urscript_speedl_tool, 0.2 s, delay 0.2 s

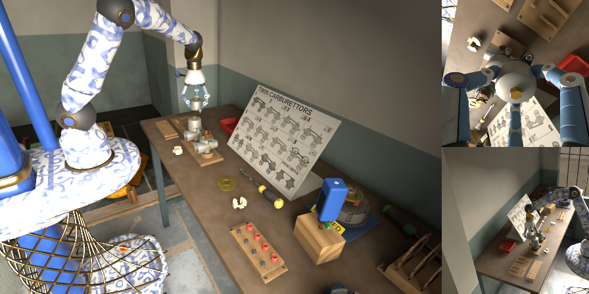R -102 381 989, 1 100 -1, 86 0 50, 50, tips 0 -32 145, 29 17 146, -29 16 146. Base. Camera 1410, 1 52 85, 100 -2 0

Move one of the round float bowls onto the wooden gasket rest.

speedl(in_tool([0.183, 0.073, 0.154, 0.00, 0.00, 0.00]), a=5)
rq_move(192)
set_thumb([0.000, 0.000, 0.000])
set_index([0.000, 0.000, 0.000])
set_middle([0.000, 0.000, 0.000])
set_base([0.000, 0.000, 0.00])
